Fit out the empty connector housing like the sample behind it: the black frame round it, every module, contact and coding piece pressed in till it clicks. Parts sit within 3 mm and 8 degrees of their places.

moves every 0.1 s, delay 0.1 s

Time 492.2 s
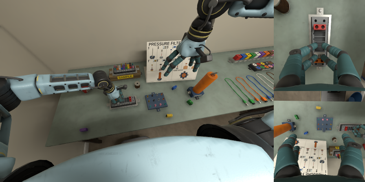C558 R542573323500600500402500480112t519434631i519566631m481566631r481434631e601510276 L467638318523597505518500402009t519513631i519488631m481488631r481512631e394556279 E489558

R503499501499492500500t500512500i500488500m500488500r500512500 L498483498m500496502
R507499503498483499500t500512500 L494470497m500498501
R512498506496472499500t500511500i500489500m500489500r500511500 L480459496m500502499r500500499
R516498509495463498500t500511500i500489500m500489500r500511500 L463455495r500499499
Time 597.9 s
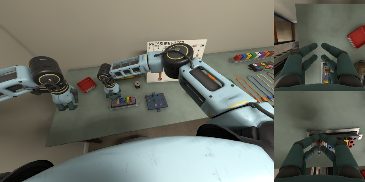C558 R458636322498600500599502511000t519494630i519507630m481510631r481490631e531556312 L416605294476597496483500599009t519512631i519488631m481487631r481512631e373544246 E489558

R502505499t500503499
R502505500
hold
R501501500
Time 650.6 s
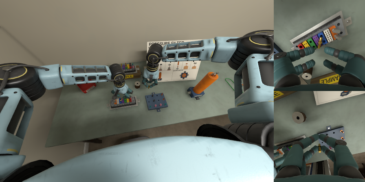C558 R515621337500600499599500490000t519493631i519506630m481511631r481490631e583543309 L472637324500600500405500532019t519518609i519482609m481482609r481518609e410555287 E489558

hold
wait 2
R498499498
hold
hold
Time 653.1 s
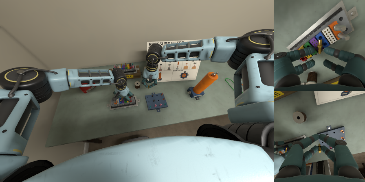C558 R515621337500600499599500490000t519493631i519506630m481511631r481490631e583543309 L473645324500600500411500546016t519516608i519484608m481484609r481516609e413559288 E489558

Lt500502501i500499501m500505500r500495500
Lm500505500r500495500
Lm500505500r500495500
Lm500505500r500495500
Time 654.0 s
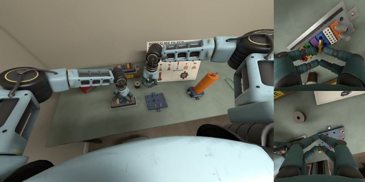C558 R515621337500600499599500490000t519493631i519506630m481511631r481490631e582543309 L473645324500600500411500546013t519515608i519485608m481493609r481507609e413559288 E489558

Lt500496499m500506496r500494496
hold
Li500503499m500506496r500493496
Lt500497499m500507496
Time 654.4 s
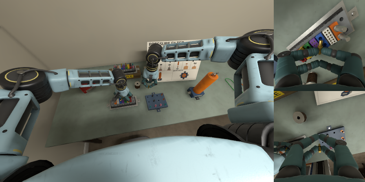C558 R515621337500600499599500490000t519493631i519506630m481511631r481490631e583543309 L473645324500600500411500545003t519511607i519491605m481494607r481506607e413559288 E489558

Lt500498499i500502500m500506497r500494497
Lt500499501i500500502m500504499r500496499
L500498499
L500494499
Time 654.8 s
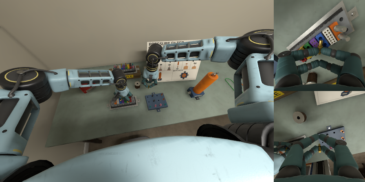C558 R515621337500600500599500490000t519493631i519506630m481511631r481490631e583543309 L473645324500600500411500546003t519510607i519491606m481494609r481506609e413559288 E489558

L500491499t500499499i500501500r500495497
L500488499i500502499m500505497
L500487499t500499500m500506497r500494497
L500487499t500499500i500502499m500506496r500494496
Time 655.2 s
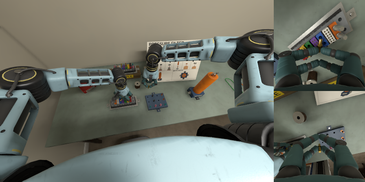C558 R515621337500600499599500490000t519493631i519506630m481511631r481490631e583543309 L473642324500600500411500545001t519510607i519492607m481494609r481506609e412557288 E489558

L499487499t500497502i500503502m500502500r500498500
L499486499t500497502
L500487499t500497501i500503502
Lt500499500i500501500m500503498r500497498
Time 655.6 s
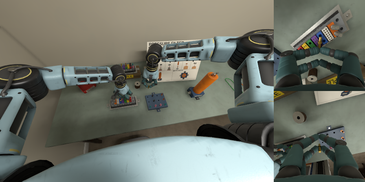C558 R515621337500600499599500490000t519493631i519506630m481511631r481490631e583543309 L473638324500600500411500545000t519507609i519494609m481494610r481506611e411555288 E489558

Lt500499499i500502499m500505497r500495497
Li500502498
hold
Lm500504497r500496497
hold
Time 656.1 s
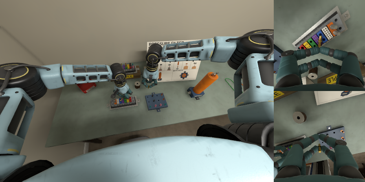C558 R515621337500600499599500490000t519493631i519506630m481511631r481490631e583543309 L473637324500600500411500545000t519507609i519494609m481494610r481506610e411555288 E489558

L498500498r500497497
Lm500503497
hold
Lr500497497
hold
Lm500502498
Lt500499499r500498498
Li500501499
L498502496501503500500t500502500i500498500m500498499r500502499
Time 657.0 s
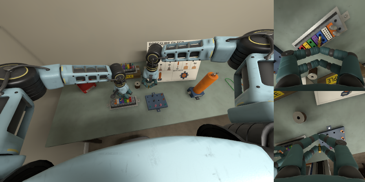C558 R515621337500600499599500490000t519493631i519506630m481511631r481490631e583543309 L473637324500600500411500545000t519507609i519494609m481494609r481506610e411555288 E489558

L497505493501505500500t500507500i500492501m500491500r500509500
L496507490500506500500t500509500i500490501m500488500r500512500
L496507490500506500500i500491500
L497504492
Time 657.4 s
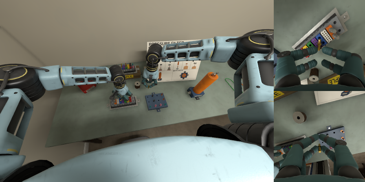C558 R515621337500600499599500490000t519493631i519506630m481511631r481490631e583543309 L472638322500600500413500550011t519514609i519487609m481485609r481515609e410555287 E489558

Lm500498500r500502500
L499500497500501500500
Lm500501500r500499500
hold
hold
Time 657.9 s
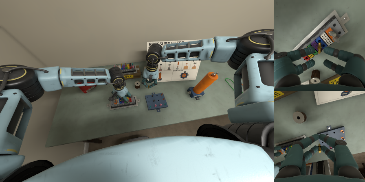C558 R515621337500600499599500490000t519493631i519506630m481511631r481490631e583543309 L471639321500600500415500552017t519517609i519483609m481483609r481517609e409556287 E489558

Lm500501500r500499500
hold
L500503499
L500507499
L500511499
L500512499
L500510499
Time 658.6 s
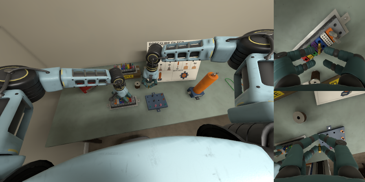C558 R515621337500600499599500490000t519493631i519506630m481511631r481490631e583543309 L472641321500600500415500552017t519517609i519483609m481483609r481517609e409557287 E489558

L500508499
L500506499
L499505499
hold
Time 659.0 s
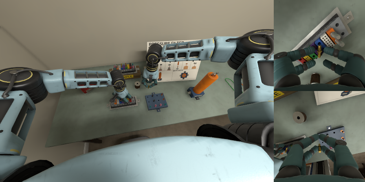C558 R515621337500600499599500490000t519493631i519506630m481511631r481490631e583543309 L472644321500600500415500552017t519517609i519483609m481483609r481517609e410558287 E489558

hold
hold
L499500499
L499499499t500495500i500505500m500505500r500495499
hold
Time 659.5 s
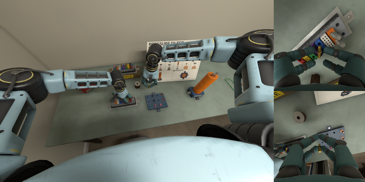C558 R515621337500600499599500490000t519493631i519506630m481511631r481490631e583543309 L471645321500600500415500552016t519516609i519484609m481484609r481516609e410559287 E489558

L500499498t500495500m500505500r500495500
Lt500495500i500505500m500505500r500495500
Lt500495500i500505500m500505500r500495500
Lt500501500i500500501m500505500r500495500
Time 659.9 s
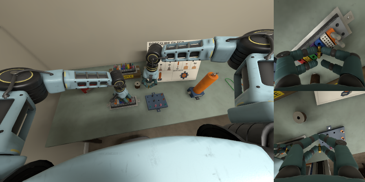C558 R515621337500600499599500490000t519493631i519506630m481511631r481490631e583543309 L472644321500600500415500552004t519510609i519489609m481490609r481510609e410558287 E489558

Lt500502500i500499500m500505500r500495500
Lt500499499i500501499m500500499r500500499
Lt500496498i500505497m500502498r500498498
Lt500494497i500507496m500504496r500496496
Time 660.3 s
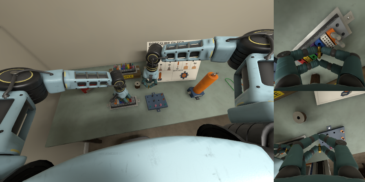C558 R515621337500600499599500490000t519493631i519506630m481511631r481490631e583543309 L472644321500600500415500552004t519510609i519489609m481493608r481507608e410558287 E489558

Lt500497498i500504497m500502498r500498498
Lt500498499
Li500503498
hold
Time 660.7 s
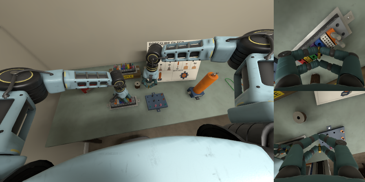C558 R515621337500600499599500490000t519493631i519506630m481511631r481490631e583543309 L472644321500600500415500552002t519508608i519490609m481493608r481507608e410558287 E489558

hold
L500497499
L500494499
L500491499
L499489499
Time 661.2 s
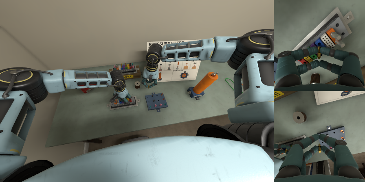C558 R515621337500600499599500490000t519493631i519506630m481511631r481490631e583543309 L472644321500600500415500552002t519508608i519490609m481493608r481507607e410558287 E489558

L499487499
L499487499
L500486499
L500487499
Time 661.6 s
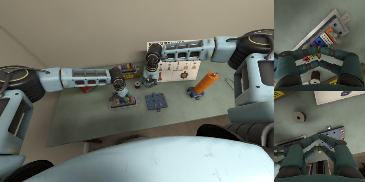C558 R515621337500600499599500490000t519493631i519506630m481511631r481490631e583543309 L472640321500600500415500552002t519508608i519490609m481493608r481507607e409556287 E489558

L500490499
hold
hold
hold
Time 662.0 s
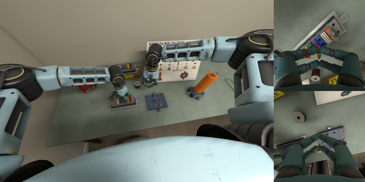C558 R515621337500600499599500490000t519493631i519506630m481511631r481490631e583543309 L472637321500600500415500552002t519508608i519490609m481493608r481507607e409555287 E489558

hold
L499499489
L498499478
L497499463
L497500452
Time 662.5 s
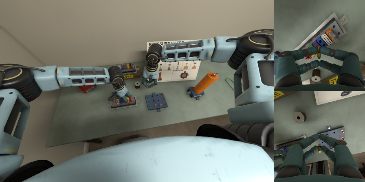C558 R515621337500600499599500490000t519493631i519506630m481511631r481490631e583543309 L471637317500600500415500552002t519508608i519490609m481493608r481507607e406554285 E489558

L497503445e485497492
L497507444i500504498m500502499r500498499
L497517448t500497498i500505497m500503498r500497498
L498527455i500506497m500504498r500496498
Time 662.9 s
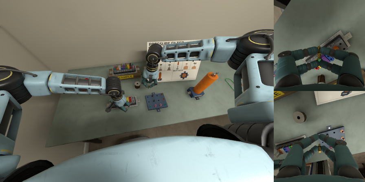C558 R515621337500600499599500490000t519493631i519506630m481511631r481490631e583543309 L471638301500600501415500552002t519508608i519490609m481493608r481507607e402554283 E489558

L498535468i500505497m500503498r500497498
L499537480t500498499i500503498m500501499r500499499
L499532490
L500525495i500504498m500502499r500498499
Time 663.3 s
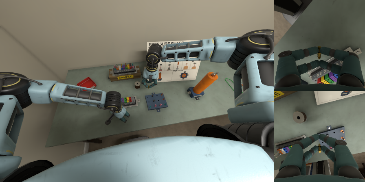C558 R515621337500600499599500490000t519493631i519506630m481511631r481490631e583543309 L470648292500600500415500552002t519508608i519491609m481494608r481506607e402559283 E489558

L500518497t500497498i500505497m500503498r500497498
L500514499i500504498m500502499r500498499e505505502
L500510499t500498499i500503498m500501499r500499499
L500508499
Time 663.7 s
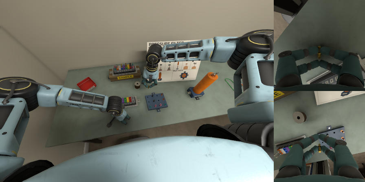C558 R515621337500600500599500490000t519493631i519506630m481511631r481490631e583543309 L470655291500600500415500552002t519508608i519491609m481494608r481506607e404564283 E489558

L500505499
L500504499
hold
hold
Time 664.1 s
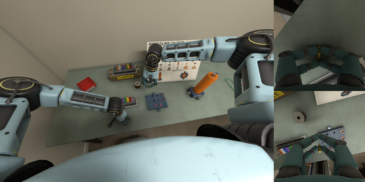C558 R515621337500600499599500490000t519493631i519506630m481511631r481490631e583543309 L470657291500600500415500552002t519508609i519490609m481493608r481507607e404564283 E489558

Lm500502499r500498499
Lt500497498i500504497m500503498
Li500505497r500497498
Lt500496497i500506496m500504497r500496497
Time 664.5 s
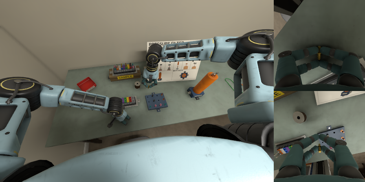C558 R515621337500600500599500490000t519493631i519506630m481511631r481490631e583543309 L470657291500600500415500552002t519508609i519491609m481494608r481507607e404564283 E489558

Lt500498499i500503498m500502499r500498499
Lt500500501i500499500m500499500r500501500
Lt500503500i500497500m500497500r500503500
Lt500505500i500496500m500495500r500505500
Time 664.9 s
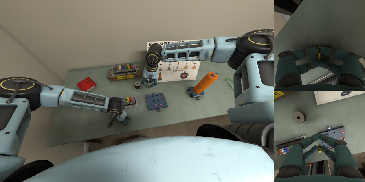C558 R515621337500600500599500490000t519493631i519506630m481511631r481490631e583543309 L470657291500600500415500552003t519509609i519490609m481493608r481507608e404564283 E489558

Lt500509500i500492500m500491500r500509500
Lt500508500i500491500m500492501r500508501
Lt500507501i500491501m500494501r500506501
Lt500505501i500493501
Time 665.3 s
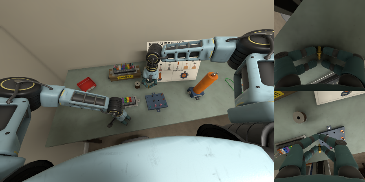C558 R515621337500600499599500490000t519493631i519506630m481511631r481490631e583543309 L470657291500600500415500552016t519516608i519484608m481486608r481514608e404564283 E489558

L499500499m500498501r500502501
Lt500501501i500500501
Lt500498499i500503499m500502499r500498499
Lt500496498i500507497m500506497r500494497
Lt500494497i500509495m500508495r500492495
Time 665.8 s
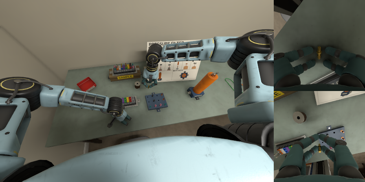C558 R515621337500600499599500490000t519493631i519506630m481511631r481490631e583543309 L470657291500600500415500552024t519519609i519479609m481483609r481517609e404564283 E489558

Li500507496m500506496
L500497499t500501502i500498503m500495503r500505503
L500486499
L499470499500501500500
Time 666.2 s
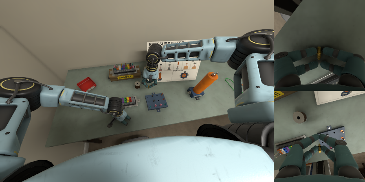C558 R515621337500600499599500490000t519493631i519506630m481511631r481490631e583543309 L470657291500600500415500552012t519515607i519487605m481489605r481511605e404564283 E489558

L496451498500506500500
L491437499500512500500
Re498500501 L484434499500523500500e476456487
R498499498 L477439499500532501500
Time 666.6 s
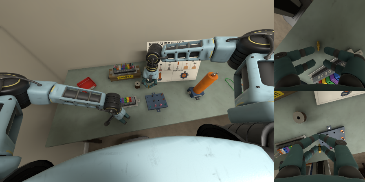C558 R515621337500600499599500490000t519493631i519506630m481511631r481490631e583543309 L468642291500600500419500559018t519517609i519482609m481483609r481517609e398553281 E489558

R488499493500503500500 L472451499500540501500
R475499487500507500500 L469463500500544501500
R459499478500513500500 L469473501499546500500
R447500472500519500500 L469481501499547500500
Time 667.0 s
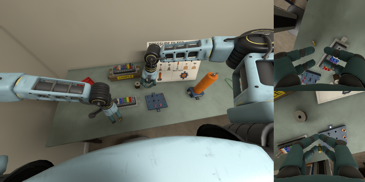C558 R510621335500600499599500485000t519493631i519506630m481511631r481490631e578543311 L460626291500600501451499587019t519517609i519482609m481483609r481517609e389544273 E489558

R440500467500524500500 L469487502499547501500
R438500465501528500500 L470491502500547501500e482491476
R437501464501528500500 L472494502500547501500
R439504465500527500500 L474496502500547500500
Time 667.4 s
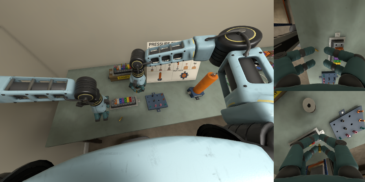C558 R494621326500600500593500464000t519493631i519506630m481511631r481490631e567544315 L451622292500600500494500600019t519517609i519482609m481483609r481517609e384542266 E489558

R446511469500522501500 L475497502500547500500
R456520474500516501500 L476499501500547500500
R471524483e468513499 L477499501500548500500
R485523490500505501500e480511499 L478499501501548501500
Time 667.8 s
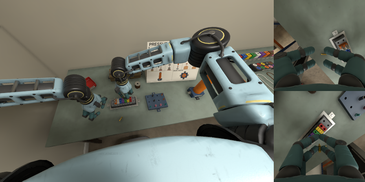C558 R476624316500600500581500441000t519493631i519506630m481511631r481490631e550546316 L443621293500600500545500589019t519517609i519482609m481483609r481517609e379541259 E489558

R495516495 L479499500501547501500
L480500499501547501500
L480499498500547500500
L481500497500547500500
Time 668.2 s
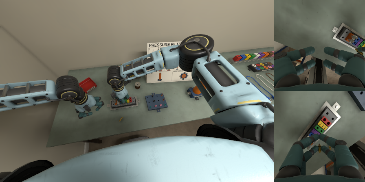C558 R472632314500600500578500437000t519493631i519506630m481511631r481490631e544550316 L435623293500600500587500549019t519517609i519482609m481483609r481517609e375543251 E489558

L482500497500543500500
L485500497500537501500
L489499497500529501500
L493499497500521501500
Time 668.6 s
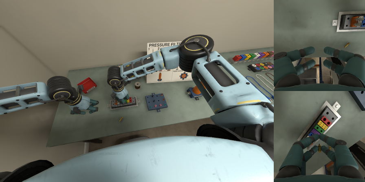C558 R472632314500600500578500437000t519493631i519506630m481511631r481490631e545550316 L429623292500600500600500505019t519517609i519482609m481483609r481517609e373544245 E489558

L496499498500513500500
hold
hold
hold
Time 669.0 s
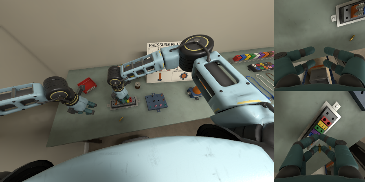C558 R472632314500600500578500437000t519493631i519506630m481511631r481490631e545550316 L427623292500600500599500490019t519517609i519482609m481483609r481517609e372544244 E489558

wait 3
L502499499
R503500500
hold
L502499499
hold
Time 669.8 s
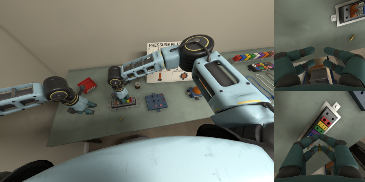C558 R472632314500600500578500437000t519493631i519506630m481511631r481490631e545550316 L427623292500600500599500490019t519517609i519482609m481483609r481517609e372544244 E489558

R501499499
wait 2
R500500504499500500500
R499500509498500501500
R498504513
